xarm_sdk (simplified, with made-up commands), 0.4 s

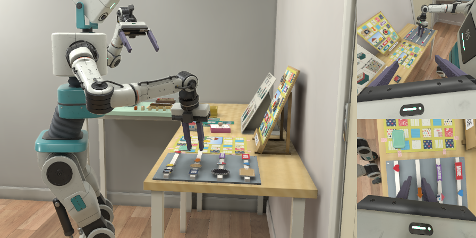R 448 -366 858, 19 29 -94, 86 -50 2, 35. L 316 153 1198, 27 -71 -65, -94 -33 -2, 128. Base. Camera 110 -1852 1236, 18 97 -18, 98 -18 0
right.set_servo_cartesian([448.5, -366.1, 858.5, 178.6, -20.2, 60.1])
right.set_gripper_position(232)
left.set_servo_cartesian([316.2, 153.1, 1198.3, -177.9, -49.1, -72.1])
left.set_gripper_position(850)
base.move(0.0, 0.0, 0.0)

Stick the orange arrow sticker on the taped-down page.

right.set_servo_cartesian([442.9, -414.1, 848.2, 179.8, -18.1, 70.6])
base.move(-0.1, 0.0, 0.0)
